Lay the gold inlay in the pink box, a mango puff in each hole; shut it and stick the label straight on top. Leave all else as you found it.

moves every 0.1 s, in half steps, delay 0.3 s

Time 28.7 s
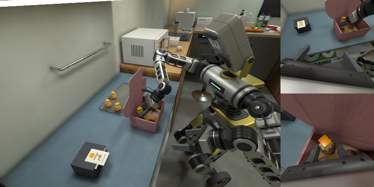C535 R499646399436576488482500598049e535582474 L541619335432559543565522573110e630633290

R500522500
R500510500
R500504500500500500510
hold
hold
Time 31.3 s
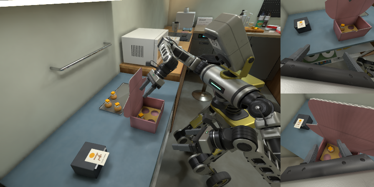C535 R503604401434573482474500597062e544564483 L541619335432559543565522573110e630633290

R486414558498476504500
R471432570498476504500
R457452579498474504500e521530560
R445480581497474502500e517540558
R436502580497476502500e512546549
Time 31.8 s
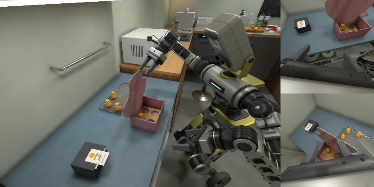C535 R504577412435570469457501590062e551563496 L541619335432559543565522573110e630633290

R431530571497480502500
R430550562498484504500
R432566549499488503500
R433576537499492503500
R436586526
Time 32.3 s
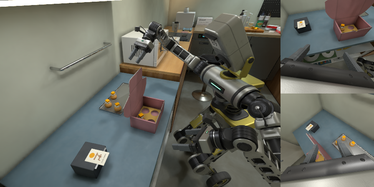C535 R489574432443567453438502578062e554573510 L541619335432559543565522573110e630633290

R439590519
R442594513501502502500
R443596507500504500500e486526492
R447598502502506499500
R451598500502508499500
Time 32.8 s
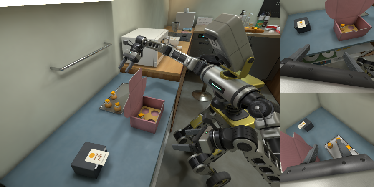C535 R469597442445566449433502574062e551587513 L541619335432559543565522573110e630633290

R453602496502508499500
R453602496503508498500
R456598494503508498500
R461590494503508498500
R472568496503508498500
